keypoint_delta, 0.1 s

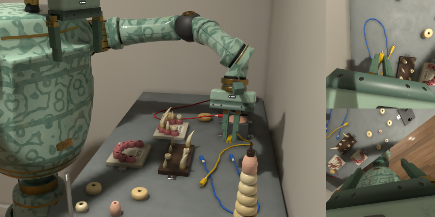R -190 166 840, 0 100 0, -58 0 -82, 110. L 172 402 894, -6 98 -21, -95 0 30, 12. Base. Camera 542, 0 34 94, 100 0 0

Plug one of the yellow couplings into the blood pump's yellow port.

R500500500500500500500500500 L494451530517501495496501507 B500500500
